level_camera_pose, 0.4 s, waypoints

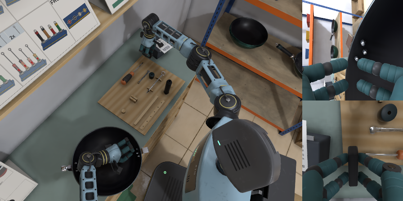R 64 988 833, 0 100 0, -57 0 -82, 9, tips 19 -12 130, 19 13 131, -19 13 131, -19 -12 130. L 2 993 267, 82 42 40, -29 89 -34, 12, tips 19 14 109, 19 -14 109, -19 -14 110, -19 14 109. Base. Camera 1090, 8 88 46, 100 -9 0
R516747458500600500443500418009t500500500i500500500m500500500r500500500 L500748317582542540471589466012t500500500i500500500m500500500r500500500 B500500500

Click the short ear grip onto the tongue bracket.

R507744417495589456454458422000t500530481i500455461m500455462r500542464 Lm500499500
